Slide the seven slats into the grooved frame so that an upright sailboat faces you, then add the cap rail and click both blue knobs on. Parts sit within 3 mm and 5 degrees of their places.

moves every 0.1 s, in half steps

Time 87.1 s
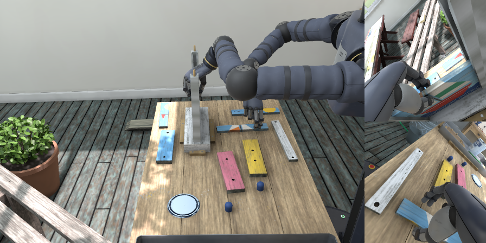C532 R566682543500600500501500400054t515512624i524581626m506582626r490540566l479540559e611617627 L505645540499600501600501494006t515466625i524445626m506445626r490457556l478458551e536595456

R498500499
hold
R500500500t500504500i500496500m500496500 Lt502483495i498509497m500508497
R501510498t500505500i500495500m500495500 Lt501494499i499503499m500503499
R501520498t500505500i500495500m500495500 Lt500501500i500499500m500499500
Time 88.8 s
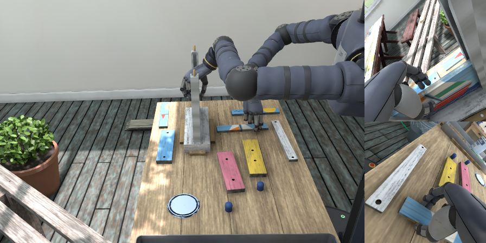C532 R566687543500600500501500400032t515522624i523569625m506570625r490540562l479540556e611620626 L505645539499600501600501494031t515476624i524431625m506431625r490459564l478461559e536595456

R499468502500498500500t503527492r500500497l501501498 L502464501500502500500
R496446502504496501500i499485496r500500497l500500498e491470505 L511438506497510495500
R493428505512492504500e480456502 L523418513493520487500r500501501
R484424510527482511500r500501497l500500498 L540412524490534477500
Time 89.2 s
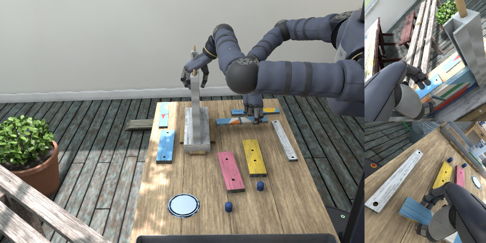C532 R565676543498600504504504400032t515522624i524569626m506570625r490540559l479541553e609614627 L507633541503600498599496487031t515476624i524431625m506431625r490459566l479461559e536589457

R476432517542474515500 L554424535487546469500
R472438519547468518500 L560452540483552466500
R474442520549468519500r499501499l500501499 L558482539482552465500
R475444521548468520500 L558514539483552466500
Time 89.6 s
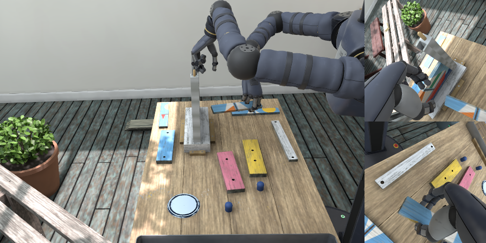C532 R559662548482593533523537410032t515522624i524569625m506570625r490541557l479541552e597603622 L520622548523596482585471456031t515476624i524431625m506431625r490460566l479461559e538584466

R474444523548468520500 L558534539485550467500e515516555
R474444523549468519500r500501499 L549540532488540473500e514508550
R475444521547468518500 L534532522492528481500e511502537
R478446521546470519500 L517518508495514491500e507498521
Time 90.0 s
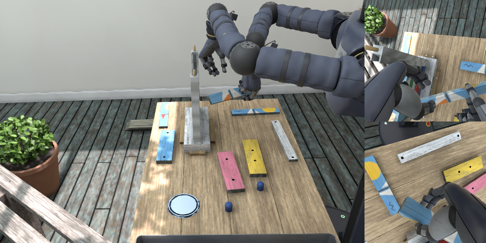C532 R553650554459572556534569435032t515522624i524569625m506570625r490542556l478542551e588591614 L530629554534587465561451437031t515476624i524431625m506431625r490460566l479461559e541586477

R479450519543472519500
R483460517536476513500 L501500498
R487472513524484509500 L500500500
R494486508512492504500
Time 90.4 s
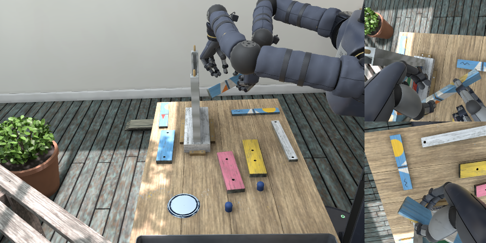C532 R548640558442552563534586461032t515522624i524569625m506570625r490542556l478542551e585583610 L531630554534586463559450437031t515476624i524431625m506431625r490460566l479461559e541586477

hold
hold
hold
L508518491503500500500t500497500i500504500m500503500
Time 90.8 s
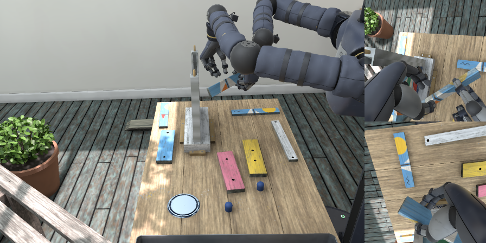C532 R548640559441550563535586463032t515522624i524569625m506570625r490542556l478542551e584582609 L531630554534587463559450437030t515476624i524431625m506431625r490460566l479461559e541586477

L515536481504498498500t500496500i500505500m500504500
L518542478503498500500t500496500i500505500m500504500
L514538483t500496500i500505500m500504500
L510522490t500497500i500505500m500504500
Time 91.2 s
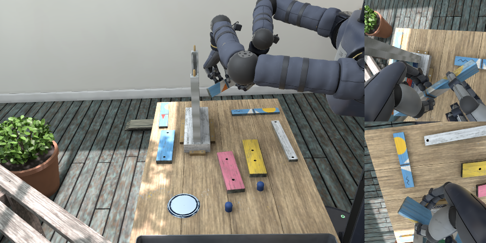C532 R548640559441550563535586463032t515522624i524569625m506570625r490542556l478542551e584582609 L534638550535587465559451436020t515471624i524437625m506436625r490460566l479461559e539591472

L504508498t500497500i500505500m500504500
Lt500497500i500505500m500504500
Lt500496500i500505500m500504500
Li500505500m500504500
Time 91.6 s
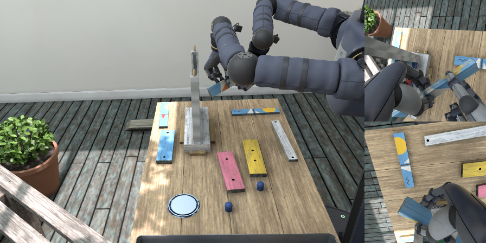C532 R548640559441550563535586463032t515522624i524569626m506570625r490542556l478542551e584582609 L534639550535587465559451436011t515468624i524443626m506441625r490460566l479461559e539591471

Lt500496500i500502500m500504500
Lt500501500i499500499m500504500
Lm500505500
Lt500495499i499505499m500501499
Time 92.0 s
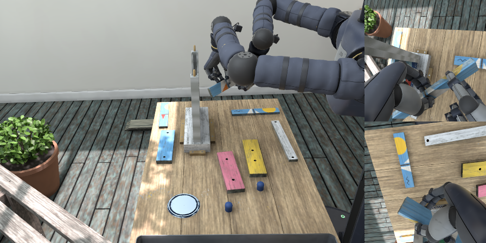C532 R548640559441550563535586463032t515522624i524569626m506570625r490542556l478542551e584582609 L534639550535587465559451436010t515469625i523443625m506445626r490460566l479461559e539591471

Lt501485496i499508498m500503498r500500498l500500498
Lt502478493i498511497m500506496r500500497
Lt502479493i498511496m500508496l501500497
Rt503520495i498489497m500490497 Li498512496m499509496r500500497
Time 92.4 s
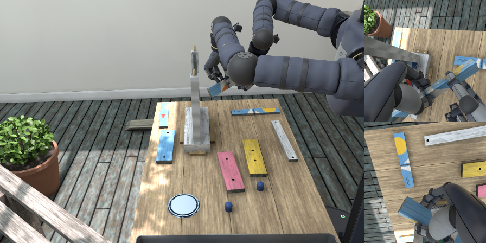C532 R548640559441551563535586463032t515522624i524569625m506570625r490542556l478542551e584582609 L534639550535587465559451436007t515466624i524444626m507444625r490460563l479461557e539591471

Rt501507499i499496499m500497499 Li498512495r500500497l501499498
R501498498t500499500i500501500m500501500 Ll500500498
Rt500498500i500502500m500502500 L501500498i497512495r500500497l500500498
R504496495t500497500i500503500m500503500
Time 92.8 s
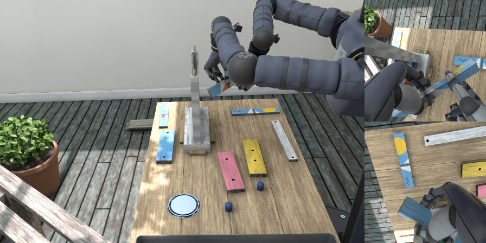C532 R548639559441550563535586463036t515520624i524571626m506572625r490542556l478542551e584582609 L534639550535587465559451436007t515466624i524445626m506444625r490460561l479460555e539591471

R518486481t500496500i500504500m500504500e493482487 Lm500508496r500499497l500499498
R533472465t500489500i500512500m500511500r500500503l500499502 L498496499
R539466457502500501500i500512500m500511500r500499504l501498505 L491478495502494504500
R538468459r500498507l500499504 L483454492504486508500r500499498l500499498
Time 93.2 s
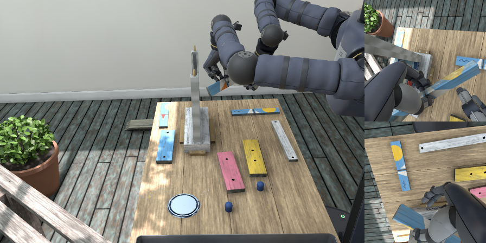C532 R555634551441550563534587464058t515510624i524583626m506583625r490542559l479540555e582578605 L533636550534588467562453438007t515466624i524445626m506444625r490459558l478459553e538591471

R524480473r500500504 L472426487506478515500e499448479
Rr500500503l500500502 L463406483506472518500
Rr500500502 L455396479508468522500r500499499
Rr500500502l500500502 L451398478508464525500
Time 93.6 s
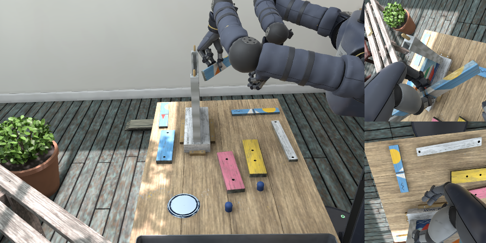C532 R557632549441550564534587464061t515509624i524585626m506584625r490541564l478540557e580576602 L525616547527594479580466451007t515466624i524445626m506444625r490458556l478459551e539579466

Rr500500502l500500502 L446404475512458527500
L442418474512452530500
Rr500499501 L439440471513452531500
Rr500499501l501499501 L442460474512454530500e506470479
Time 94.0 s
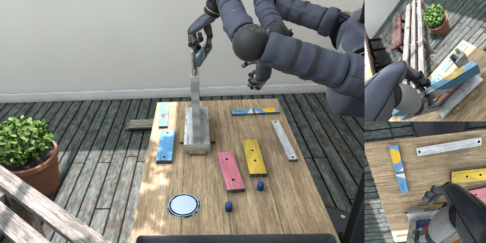C532 R557632549441550564534587464061t515508624i524585626m506584625r490541566l478540559e580576602 L512601541510599494597489479007t515466624i524445626m506444625r490458556l478459551e540569461

L452478480511462524500t503480493i497512495r499499500e504480485
L466488485509472518500
L483496492505486509500
hold
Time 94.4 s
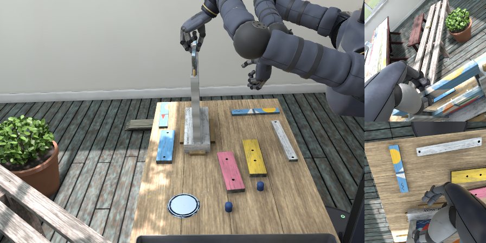C532 R557632549441550564534587464061t515508624i524585626m506584625r490540566l479539560e580576602 L505599539500600501600500496007t515466624i524445626m506444625r490457556l478459551e541567459

L500500500499500502500
hold
Rt500503500i500497500m500497500 L502502501
Rt501507500r500500499 L502508501
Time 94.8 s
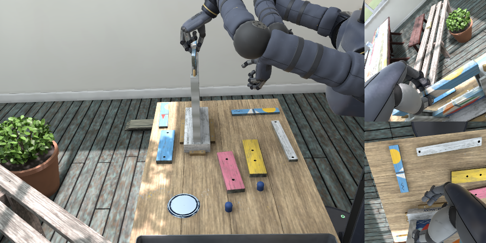C532 R557632549441550564534587464059t515510624i524584626m506583625r490540566l479539560e580576602 L505599539500600500600500496007t515466624i524445626m506444625r490457556l478459551e541567459

R504502501498500499500t500503500m500498500r499500500 L499516502499498502500
R511514509488508496500t500508500i500497500m500496500r500500499 L497528500499496502500
R522530520476516491500t500499500i500499500m501500500r500500501 L499542502
R534548535463524486500 L500558503t504480493i497513495
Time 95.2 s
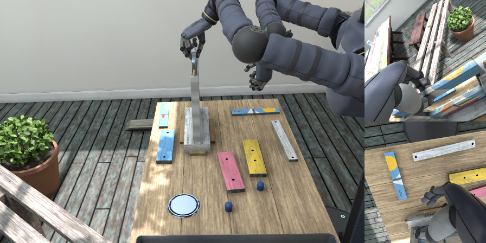C532 R560637552448560561534580451051t515515624i524581626m506581625r490540566l479539560e583579607 L505606539499600500600501497007t515466624i524445626m506444625r490457556l478459551e540570459

R541562545454532481500i500501500m500502500 L500570503
R545568549449536480500t500498500 L502588501e488540498
R545570549449536480500 L502600501e490542497
R545570549449534480500 L501596498
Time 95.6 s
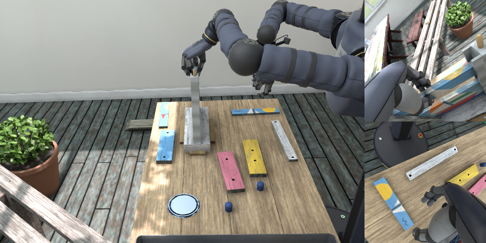C532 R569650560470583547529555422054t515512624i524582626m506582625r490540567l479539560e604593627 L505623540499600499600501497007t516466624i524445626m506444625r490457556l478459551e537578458

R545570549448534479500 L501582498
R547570550448536479500 L501554498
R547572550449536480500 L500526500
R542578547455532482500
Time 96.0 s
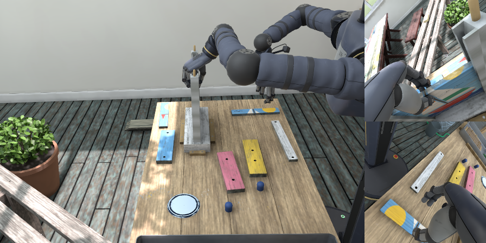C532 R581668570495599513508514401055t515512624i524582626m506582625r490540567l479539560e634602637 L505635540499600500600501497007t516466624i524445626m506444625r490457556l478459551e536585458

R534580538464524487500
R518568522478514492500
R507548508
R500524500
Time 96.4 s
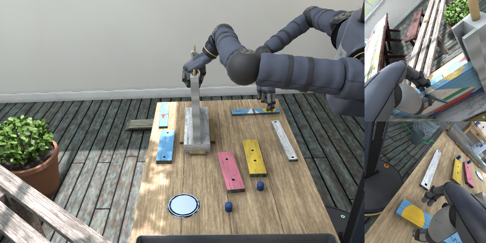C532 R585681574500600500500500400055t515512624i524582626m506582625r490540567l479539560e644605638 L505635540499600500600501497007t516466624i524445626m506444625r490457556l478459551e536585458

R500508497
hold
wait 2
L501498498
L500498497
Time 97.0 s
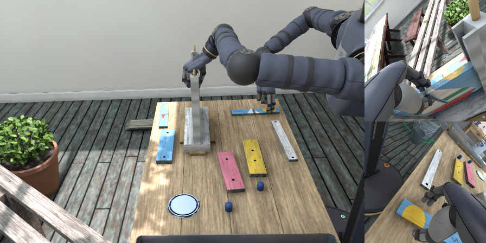C532 R585681574500600500500500400055t515512624i524582626m506582625r490540567l479539560e643605638 L505635540499600500600501497007t516466625i524445626m506444625r490457556l478459551e536584458

hold
L500500497
L501502498t504479492i496514494m500507496
hold
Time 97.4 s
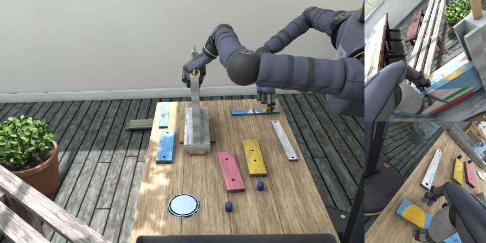C532 R585681574500600500500500400055t515512624i524582626m506582625r490540567l479539560e643605638 L505635539499600500600501497007t516466624i523445626m507444625r490457556l478459551e536585457

L500502500
hold
hold
R500512500t500505500i500495500m500495500 Lt502490497i499507497m499504498
R503522500 Lt500500501i501500500m500501500
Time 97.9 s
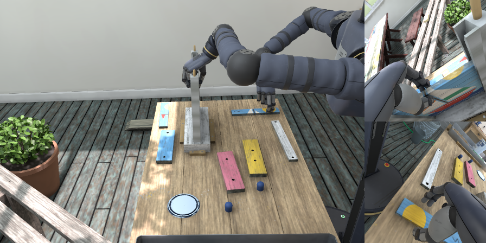C532 R585683574500600500500500400050t515514624i524579626m506580625r490540567l479539560e643606638 L505635539499600500600501497007t515467624i523445626m507444625r490457556l478459551e536585457

R503526500t500505500i500495500m500495500e493502499 Lt500501500i500498500m500498500
R501522498t500504500i500495500m500495500 Lt500502500i499497500m500497500
R498512499t500504500i500495500m500495500 Lt500503499i500496500m500496500
Ri500494500m500495500 Lt500507499i500490500m500492500r500501502l500501501
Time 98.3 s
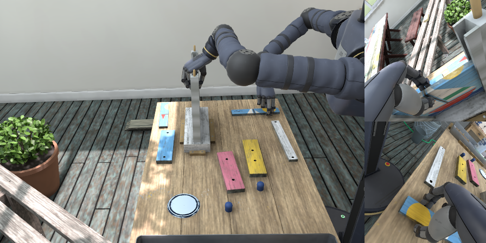C532 R586687574500600500500500400039t515519624i524574626m506574625r490540567l479539560e642606638 L505635539499600500600501497014t515470624i523441626m507440625r490457556l478459551e536585457

Rt500504500i500494500m500495500 Lt500508500i500489500m500490500r500500504l501503503
Rt500504500i500494500m500495500 Lt500505500i500491500r500501503l501502505
Rt500499500i500498500m500495500 Lr500502506l501501503
Rt500506499i500496499m500497499r500500499 Li501499500r500502505l500500502
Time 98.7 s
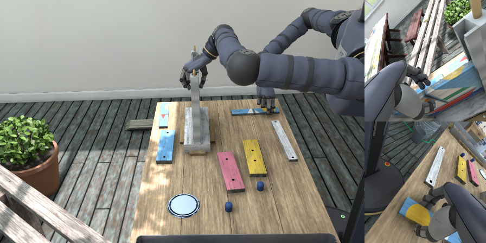C532 R586687574500600500500500400036t515519625i524570626m506570626r490540567l479539560e642606638 L505635539499600500600501497030t515476624i523431626m507431625r490459562l479461555e536585457

Rt501517496i499492497m500494497r500500497l500500498 Ll500499503
Rt502528493i499488497m500490496 Lr500500502
R500498500t503528492i498487497m499489496r500500497l501500497 L500496500r500500502l501500503
R500484500t503528492i498486497m499487496r500500497 L500484500l500500502
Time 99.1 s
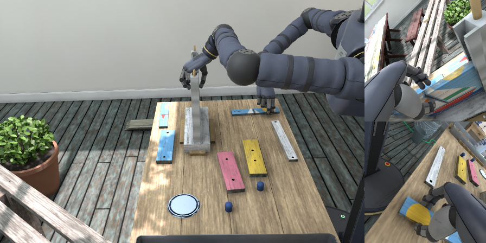C532 R586687574500600500500500400032t515522624i524569625m506570625r490540564l479539557e642606638 L505635539499600500600501497030t515476624i524431626m507431625r490460565l478460558e536584457

R498464499502500501500i498485496r500500497l501501497 L503468500498500499500l500500501
R489438494509494505500m500487495r500500497 L515450504498504496500l500500501
R478422490517484508500r500500497l500500498 L531438509498510490500e507464508
R461424482529472515500l500500498 L559442516495520481500e508464512
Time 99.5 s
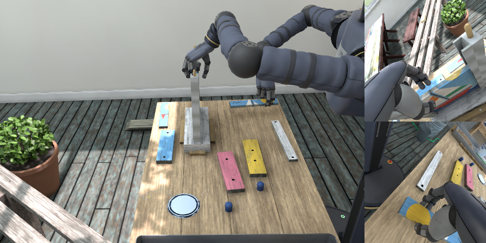C532 R582673573495600508507509401032t515522624i524569626m506569625r490540560l479540554e641603638 L509624540504600498600496493030t515476624i524431626m507431625r490460566l478461560e537580458

R448434476539464521500r500501497l500500498 L582458525493528471500
R440442475544458525500e397480481 L586482533490536464500
R438444476544458525500 L572500538488540460500
R440446475544458525500i498486496r500501499l500501499 L550526537488540460500
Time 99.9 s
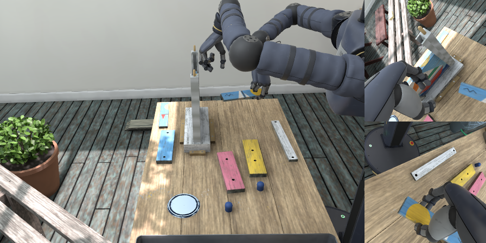C532 R569660569471590534531542415032t515522624i524569626m506569625r490541557l479540552e621600635 L527621547528595486590469468030t515476624i524431626m507431625r490460566l478461560e538577464

R442446477545458523500 L530544537490538461500
R442446477545458523500 L513546531492530468500
R442448477542458524500r499501499l500501499 L505538522495522478500
R443448478542458524500 L502522510498512490500
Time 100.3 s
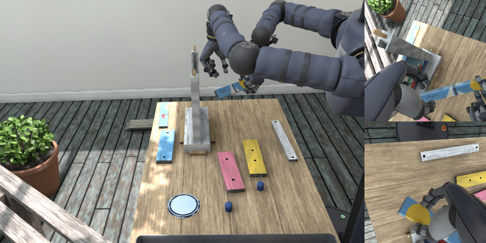C532 R555648564445569547543572445032t515522624i523569626m506569625r490542557l478541551e601593625 L530629552543586474573450454030t515476624i524431626m507431625r490460566l478461560e540585474

R447450480541460523500
R458460485533468519500
R470472489524478514500e473468473
R484486495512488507500e485482483
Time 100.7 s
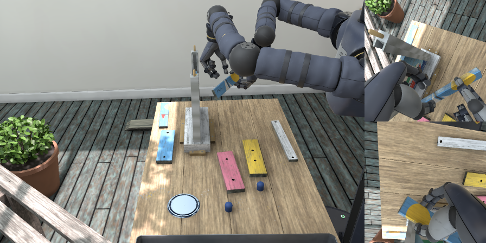C532 R546640562427550547542586473032t515522624i523569626m506569625r490542556l478542551e592586617 L530630552542587473573450454030t515476624i524431626m507431625r490460566l478461560e540586474

hold
R502500501500498500500
R503500500 L500500500
L501502498t500496500i500506499m499504500
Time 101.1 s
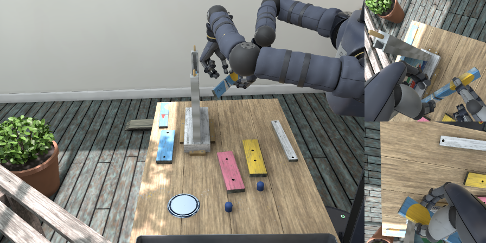C532 R546640562427550546542587474032t515522624i523569626m506569625r490542556l478542551e591585617 L530630552542587473573450454030t515476624i524431626m507431625r490460566l478461560e540586474

L508518493t500495500
L514536488503500500500i500506500m500504500
L518542487t500496500i500504500m500504500
L517538488t500496500i500504500m500504500
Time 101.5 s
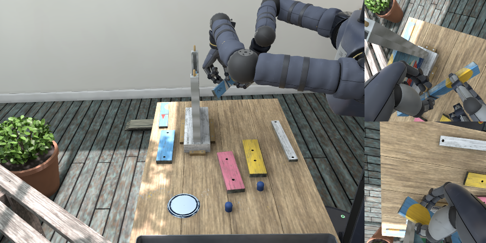C532 R546640561427550546542587474032t515522624i523569626m506569625r490542556l478542551e591585617 L533637550542587475573451453018t515470624i524438625m506437625r490460566l478461560e539589471

L511522493t500496500i500505500m500504500
Lt500496500i500504500m500504500
Lt500496500i500505500m500504500
Lt500496500i500505500m500504500
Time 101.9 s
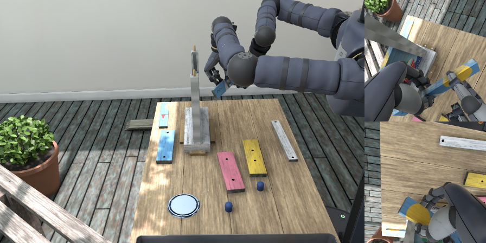C532 R546640562427550546542587474032t515522624i523569625m506569625r490542556l478542551e591585617 L534638550542587475573451453010t515467625i524442626m506441625r490460566l478461560e538591470

Lt500501500i499500500m500504500
Lm500505500
Lt500493498i499504499m500501499
Lt501484495i499508497m500503497r500500498l501500498
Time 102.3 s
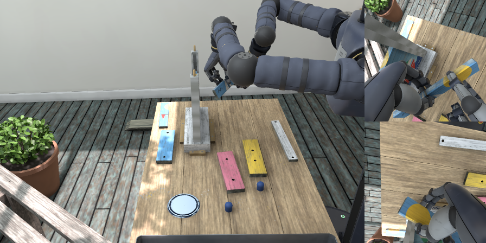C532 R546640561427550546542587474032t515522624i523569626m506569625r490542556l478542551e591585617 L534638550542587475573451453010t515468625i523443626m506444626r490460566l478461560e538591470

Lt502477492i498511496m499506496r500500497
Li498511496m499508496l501500497
Rt502521495i499489498m499491497r500501500 Lr500500497
Rt501507499i500496499m500497499 Lr500500497l501500498
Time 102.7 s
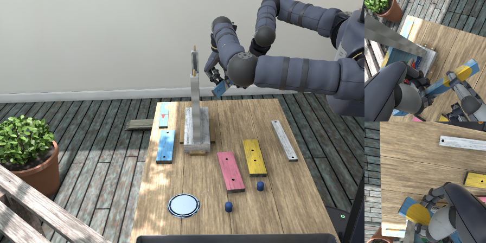C532 R546640561427550546542587473032t515522624i524569626m506569625r490542556l478542551e591585617 L534638550542587475573451453007t515465624i524444626m506443625r490460562l479461556e538591470

R501498498t500499500i500501500m500501500r500499500 Ll501499498
Rt500498500i500502500m500502500r500499500 Li498512496r500500497l500500498
R505496497t500497500i500503500m500503500
R521484486t500496500i500504500m500504500 Lr500499497l500500498
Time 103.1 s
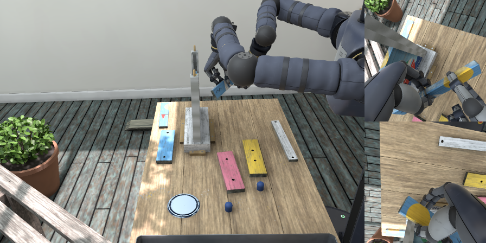C532 R547639561427550546542587473038t515519624i524572626m506572625r490542556l478542551e591585617 L534638550542587475573451453007t515465624i525444626m506443625r490460559l479460554e538591470

R540472476t500490500i500512500m500512500r500500503l500499504 L503496500
R551466469t500490500i500512500m500512500r500499504l500499503 L504480498502494507500
R548468469t500493500r500499508l501498506 L504456498505484517500r500499498l500499498e500460487
R531480481l500499503 L504426495507472526500
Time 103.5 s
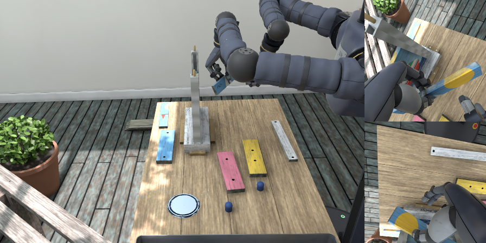C532 R555633555426550546542587473059t515509625i524584626m506584625r490541561l478540555e589581614 L534634550539590478578455456007t515465624i525445626m506443625r490459558l479460552e538588469

Rl500500503 L501406493508466532500
Rr500500502l500500502 L479404488509466533500t503480493i496511495r500499499l500499499
L451416481508470532500
Rr500500501 L429428471507474526500
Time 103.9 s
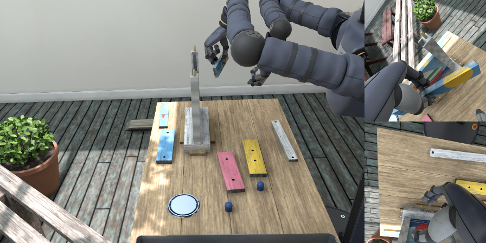C532 R557632555427550546542587473061t515508624i524584626m506585625r490540565l478540558e588581613 L527614547518598492595481477007t515465624i523444626m506443625r490458556l478458551e539575465

Rl501500501 L418436468505476522500
L415440465507478521500
L421444470507480521500e505470478
L438456476505484517500
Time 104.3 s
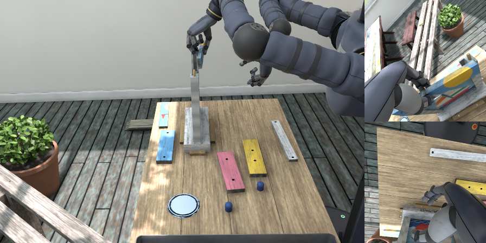C532 R557632555427550546542587473061t515508624i524584626m506585625r490540566l479540559e588581613 L509601541504600499600496492007t515465624i523444626m506443625r490458556l478458551e540568460

L457468483503488512500
L478486492
L491494498
hold
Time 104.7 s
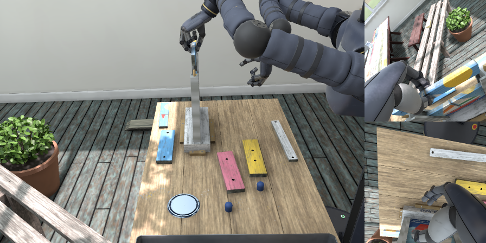C532 R557632555427550546542587473061t515508624i524584626m506585625r490540566l479540559e588580613 L505599539500600500600500496007t515465624i523444626m506443625r490458556l478458551e541566459

hold
L503506500500498503500
L502514501502498504500
L500526500503496503500
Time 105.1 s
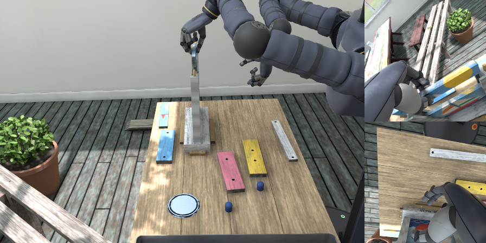C532 R557632555427550546542587473061t515508624i524584626m506585625r490540566l479540559e588580613 L505601539498600501600502497007t515465624i523444626m506443625r490458556l478458551e540567459

L500532500503496503500
L500540500
L500546500
L500564500e492526494
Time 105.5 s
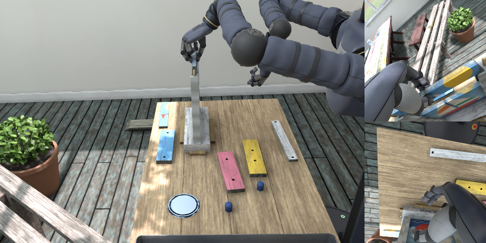C532 R557632555427550546542587473061t515508624i524584626m506585625r490540566l479540559e588580613 L505610539498600502600502499007t515465624i523444626m506443625r490458556l478458551e539571458

L500580500
L501576498
L501560498
L500536500
